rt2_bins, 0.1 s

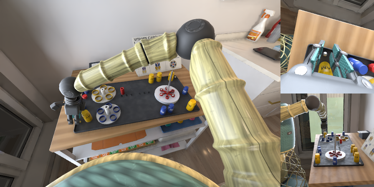R 336 457 847, -15 29 -94, 88 47 0, 28. Camera 128 23 1372, 67 20 -71, 29 -96 0

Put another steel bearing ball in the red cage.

0 127 128 123 128 128 128 192
